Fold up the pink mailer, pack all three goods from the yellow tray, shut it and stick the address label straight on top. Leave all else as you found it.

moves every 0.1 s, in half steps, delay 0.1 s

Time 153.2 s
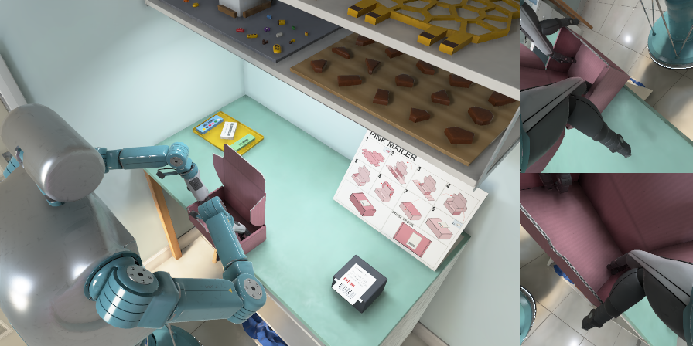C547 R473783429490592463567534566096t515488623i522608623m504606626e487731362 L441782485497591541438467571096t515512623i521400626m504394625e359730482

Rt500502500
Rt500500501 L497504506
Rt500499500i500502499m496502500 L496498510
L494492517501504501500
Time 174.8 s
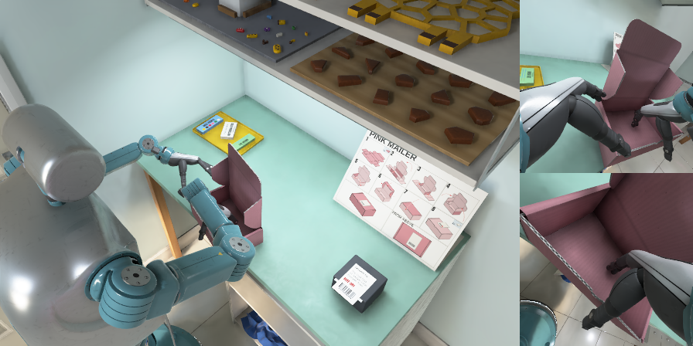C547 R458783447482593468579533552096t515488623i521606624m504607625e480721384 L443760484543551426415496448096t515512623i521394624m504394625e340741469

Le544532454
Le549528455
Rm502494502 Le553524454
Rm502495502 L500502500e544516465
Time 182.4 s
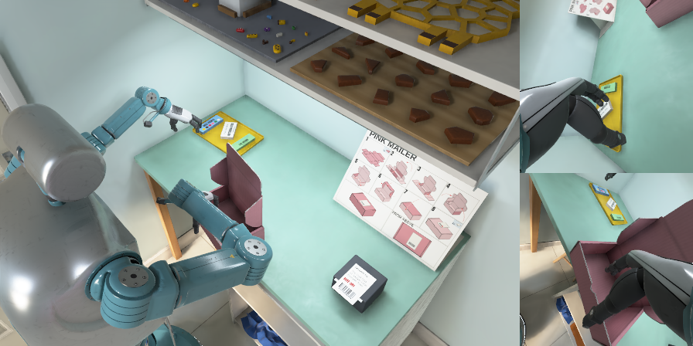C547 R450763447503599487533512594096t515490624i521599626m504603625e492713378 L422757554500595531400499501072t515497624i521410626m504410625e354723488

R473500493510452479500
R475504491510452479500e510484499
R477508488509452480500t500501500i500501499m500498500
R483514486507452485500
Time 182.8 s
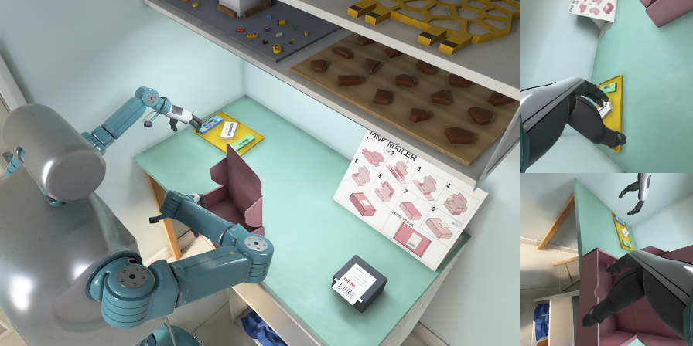C547 R445763446522597498499502600096t515491624i521600626m504603625e493711378 L422757554500595531400499501072t515497624i521410626m504410625e354723488

R487522484507450487500
R492528483506448489500
R495532483506448492500
R497536480504448493500e523482475
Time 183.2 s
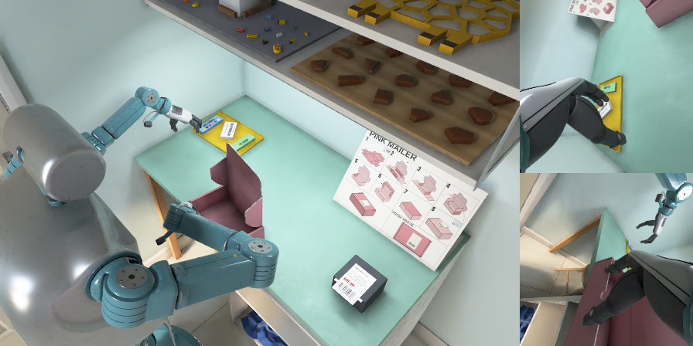C547 R443768443530595513461499592093t515492624i521597627m504602625e496709374 L422757554500595531400499501072t515497624i521410626m504410625e354723488

R499538479504448493500
R500540483504448493500
R503540489504454493500
R511542503501470496500
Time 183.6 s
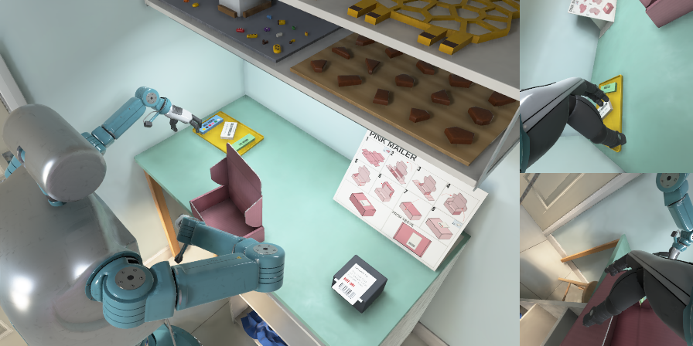C547 R443776440527592528429499571093t515492624i521597627m504602625e500706369 L422757554500595531400499501072t515497624i521410626m504410625e354723488

R520542517500486497500
R524530527
R521514527
R513504519
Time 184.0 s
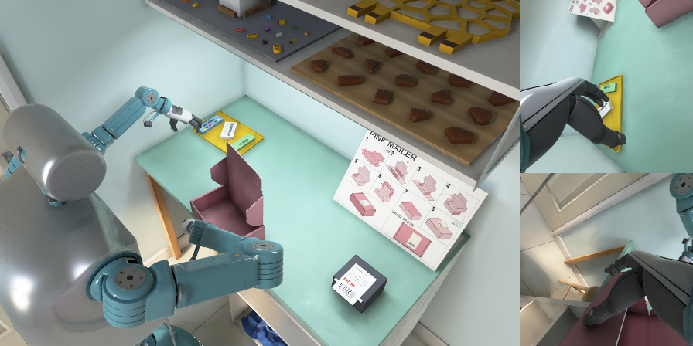C547 R447784444526591531423501563093t516492624i521597627m504602625e500705370 L422757554500595531400499501072t515497624i521410626m504410625e354723488

hold
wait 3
B501500499
B503501498
B505502498
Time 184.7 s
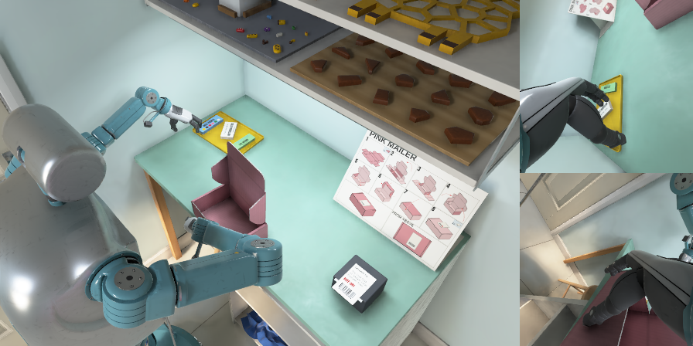C547 R448784446526591531423501564093t516492624i521597627m504602625e500705372 L422757554500595531400499501072t515497624i521410626m504410625e354723488

B506502497
B507502496
B508502496
B509503496
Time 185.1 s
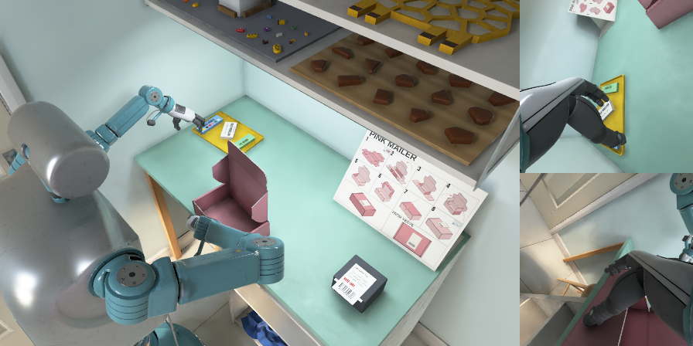C547 R450784447527591531423501564093t516492624i521597627m504602625e501705373 L425757556500595531400499502072t515497624i521410626m504410625e357723491

B509503495
R500500500 B509503495
B509503495
B509503495
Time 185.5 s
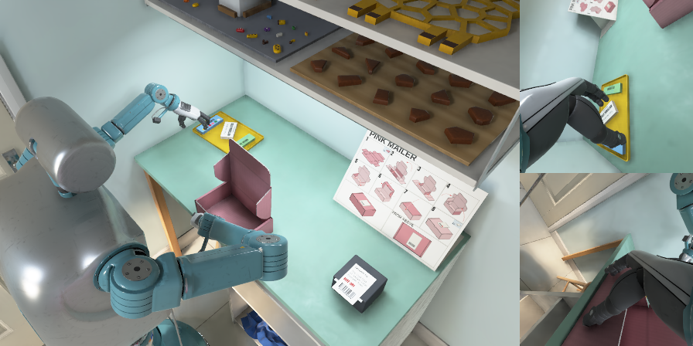C547 R453784450527591530424501565093t516492624i521597627m504602625e503705375 L430758559500595531400499503072t515497624i521410626m504410625e361723495

B509502495
B508502496
B507502497
B505502497
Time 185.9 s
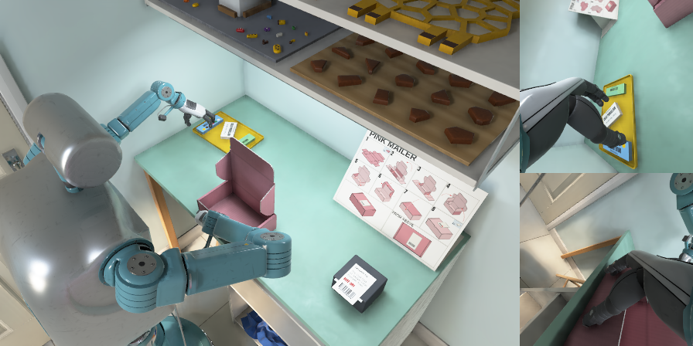C547 R456784453527591530425500567093t516492624i521597627m504602625e505705377 L435758562501595531400499505072t515497624i521410626m504410625e365723499

B504501498
B503501498
hold
hold
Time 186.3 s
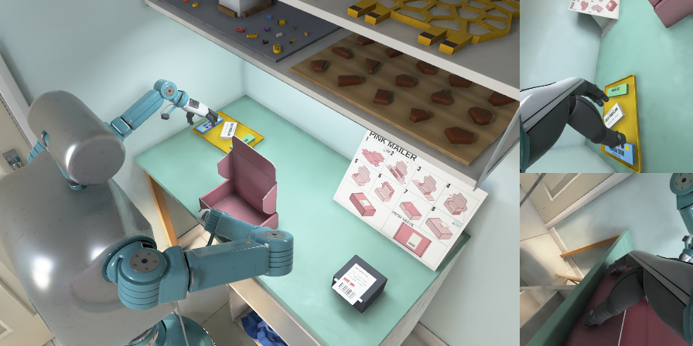C547 R458784454528591530426500567093t515492624i521597627m504602625e506705378 L437757563501595531400499506072t515497624i521410626m504410625e366723501

B502500500
B504501498
B505502497
B506502497
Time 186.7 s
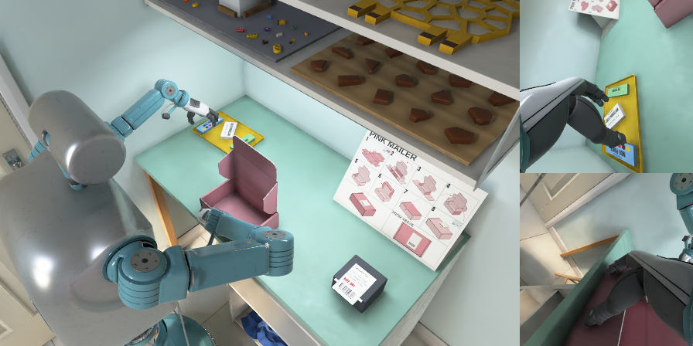C547 R458784454528591530426500567093t515492624i521597627m505602625e507705378 L438757564501595531400499506072t515497624i521410626m504410625e367723502

B507502496
B508503496
B509503495
B509503495
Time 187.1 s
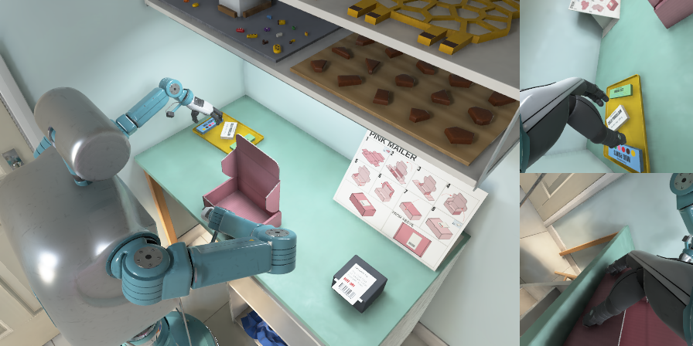C547 R461784456528591530427500568093t515492624i521597627m505602625e508705379 L442757566502595531400499507072t515497624i521410626m504410625e370723505

B509503495
B509503495
B509503495
B509502496
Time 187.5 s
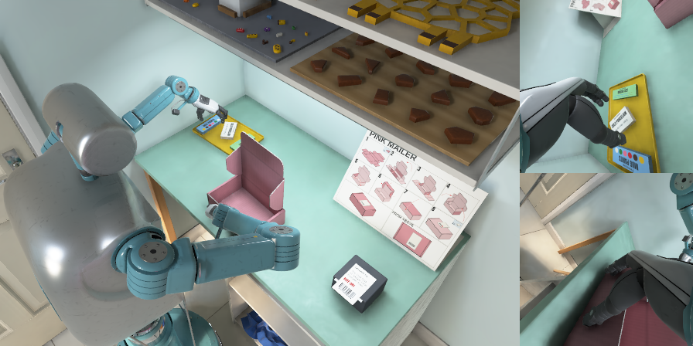C547 R464784459528591529428500569093t515492624i521597627m505602625e510705381 L447757569502595531400499509072t515497624i521410626m504410625e374723509

B508502496
B506502497
B505502497
B504501498
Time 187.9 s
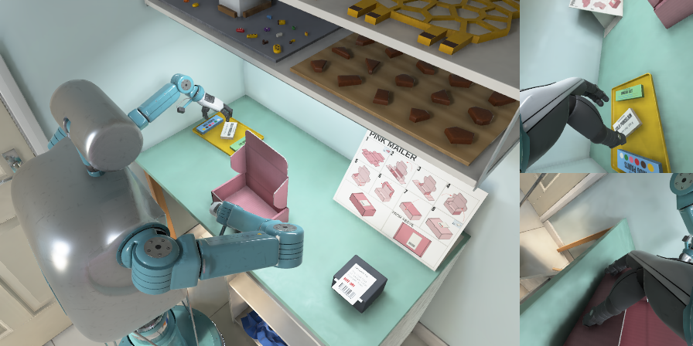C547 R467784461529591529429500570093t515492624i521597627m505602625e512705383 L452758572502595531400499510072t515497624i521410626m504410625e378723512

hold
hold
B501501499
B503501498
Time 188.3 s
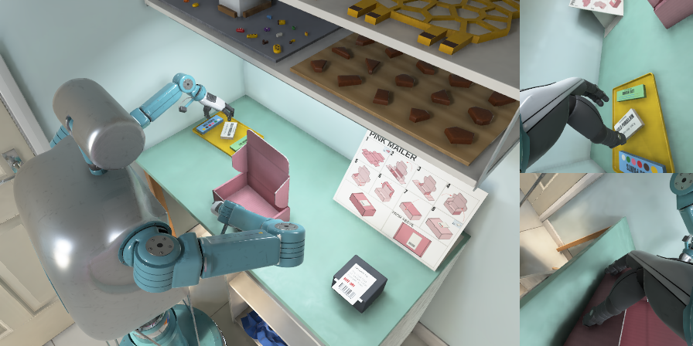C547 R468784462529591529429500570093t515492624i521597627m504602625e513705383 L453758572503595531401499510072t515497624i521410626m504410625e379723513

B504501498
B505502497
B507502497
B508502496
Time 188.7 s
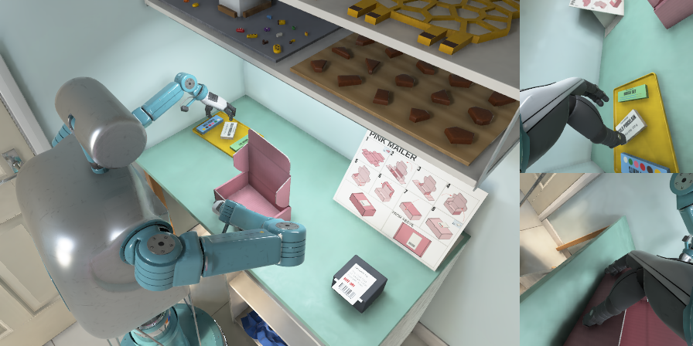C547 R469784463529591528429500571093t515492624i521597627m505602625e514705384 L455757573503595531401499511072t515497624i521410626m504410625e381723515

B509503495
B509503495
B509503495
B509503495
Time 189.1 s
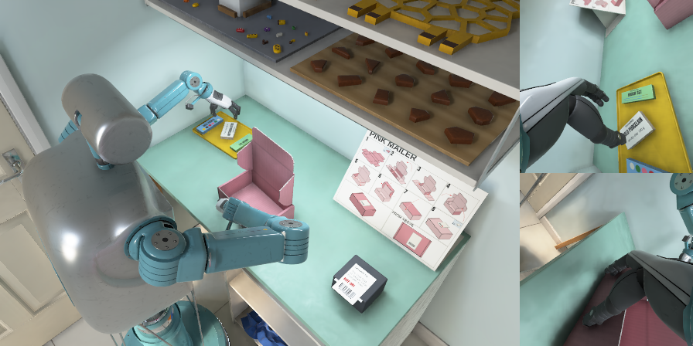C547 R473784465529591528430500572093t515492624i521597627m505602625e516705386 L460757576503595531401499512072t515497624i521410626m504410625e385723518

B509503495
B509502496
B508502496
B506502497
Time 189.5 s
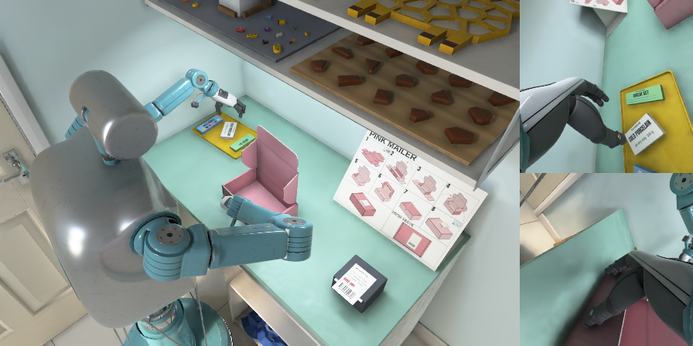C547 R476784468530591527432501573093t515492624i521597627m505602625e518705388 L465758578504595531401499514072t515497624i521410626m504410625e389723522

B505502497
B504502498
B503501499
hold
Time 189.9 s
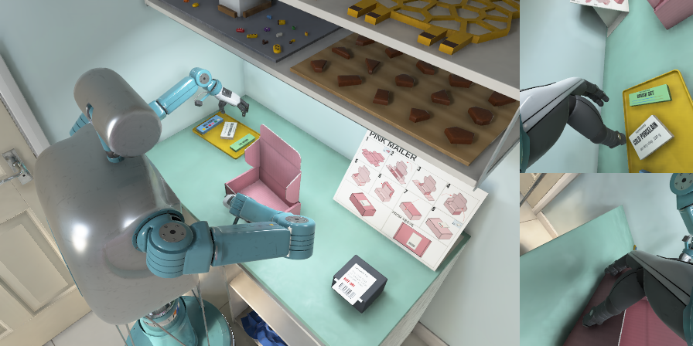C547 R478784469530591527432500573093t515492624i521597627m505602625e519705389 L468757580504595531401499515072t515497624i521410626m504410625e392723524

hold
hold
hold
hold
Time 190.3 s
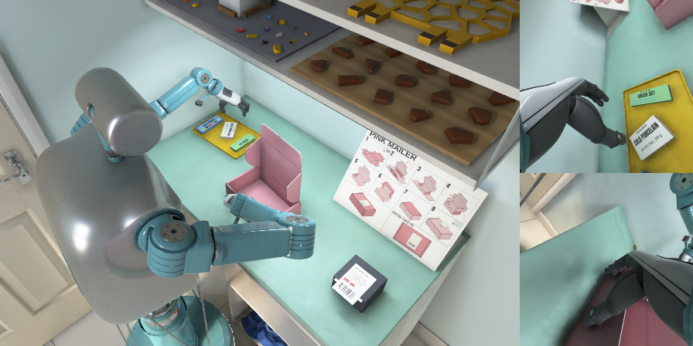C547 R478784469530591527432501574093t515492624i521597627m504602625e520705389 L468757580504595531401499515072t515497624i521410626m504410625e392723524

R490484477500514503500 L494512505
R486466456500530507500 L487526510
R511460446502542514500 L482536517
R544462446501548521500 L480542520
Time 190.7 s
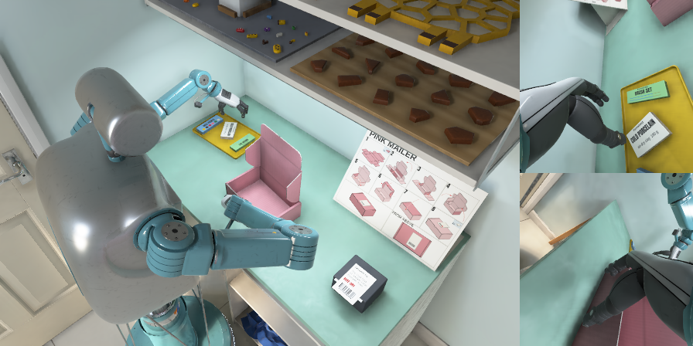C547 R477779463530593523444498583093t515492624i521597627m504602625e520707383 L466761582504595531401499515072t515497624i521410626m504410625e391723524

R563464445499550524500 L480546520
R566464444499550524500e510482412 L480546520
R566464444500550523500e506478414 L482542517
R566464444502550524500e500476414 L487536510
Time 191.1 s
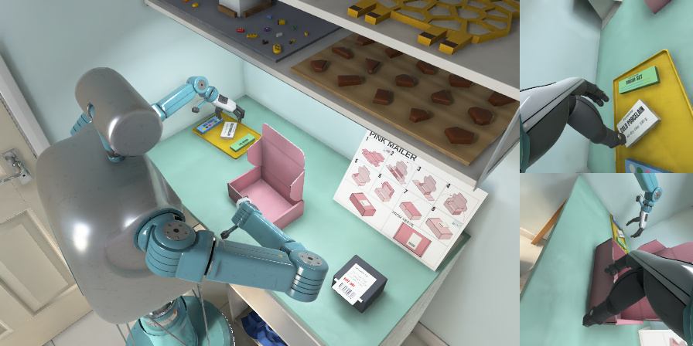C547 R490771451520597513479491597093t515492624i521597627m505601625e523707364 L462771586504595530401499515072t515497624i521410626m504410625e391724524

R564466443500550526500 L494532505500500500500
R564464443499550524500 L496528502
R564464443500548523500 L498528503
R564466443500548523500 L499530502
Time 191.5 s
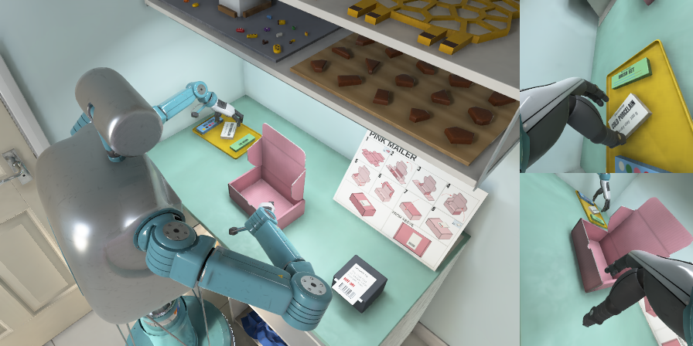C547 R503764438506599509517490598093t515492624i521597627m504601625e522701346 L460778587504595530401500515072t515497624i521410626m504410625e392725523

R565466442499550524500 L500528500
R564466443499550524500 L500528500
R557468448500544520500 L500526500
R547474458499536517500 L500524500t500497500i500502500m500503500
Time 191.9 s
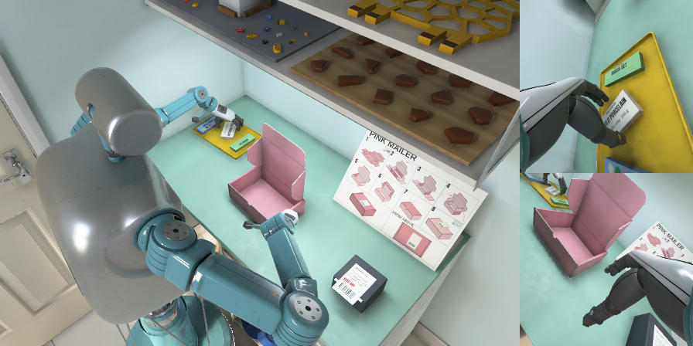C547 R516756426491599509553497585093t515492624i521597627m504601625e518694331 L460784587504595530401500515072t515497624i521410626m504410625e395725522

R528486476500520510500 L500514500t500495500i500504500m500505500
Lt500495500i500504500m500505500
R500500500500500500500 Lt500495500i500504500m500505500
Lt500495500i500504500m500505500
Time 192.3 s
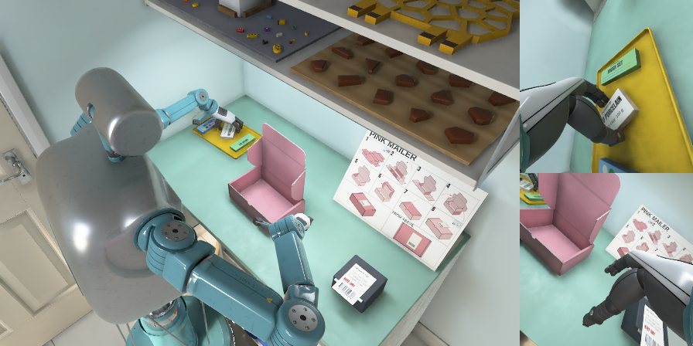C547 R521754422486598511563500578093t515492624i521597627m504601625e515691325 L460786587504595531401500515064t515492624i521413626m504414625e396725522

Li500504500m500505500
Lt500496500i500505500m500505500
Lt500501500i500505500m500505500
Li500505500m500502500
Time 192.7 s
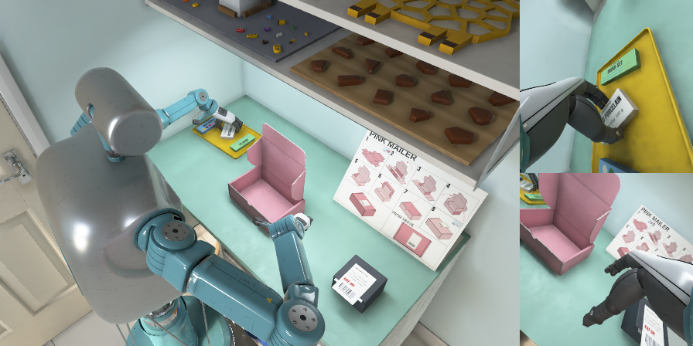C547 R521754422486598511563500578093t515492624i521597627m504601625e515691325 L460786587504595531401500515055t515489624i521419626m504420625e396725522

Li500505500m500499500
Li500505500m500499500
Lt500487499i500506499m500504499
Lt501474496i499513497m500509498
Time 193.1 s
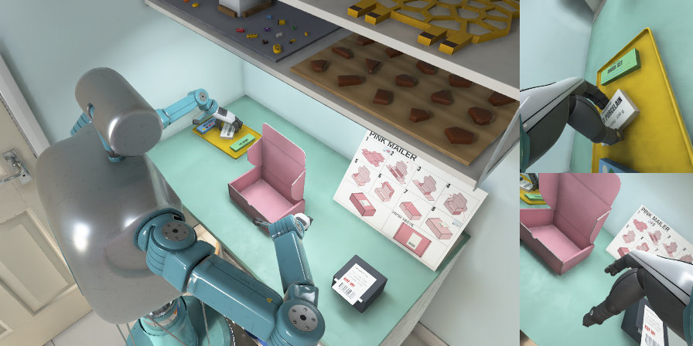C547 R521754422486598511563500578093t515492624i521597627m504601625e515691325 L460786587504595531401500515055t515491624i521423626m504420625e396725522

Lt502464492i499520495m500512497
Lt503467493
Lt503466492i500523495m500513497
hold
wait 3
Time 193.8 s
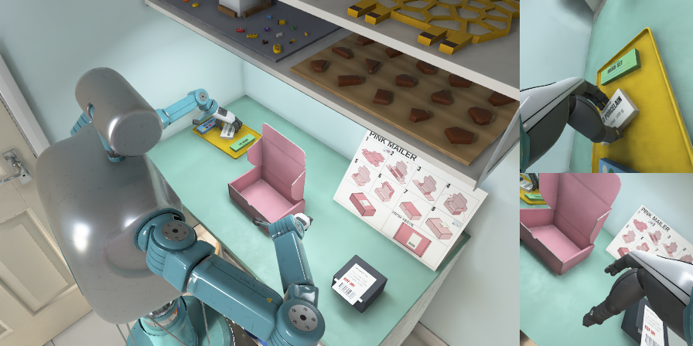C547 R521754422486598511563500578093t515492624i521597627m504601625e515691325 L460786587504595530401500515050t515488624i522423625m504422625e396725522

hold
hold
L500498500
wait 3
L499464502
L500426500
L500402497
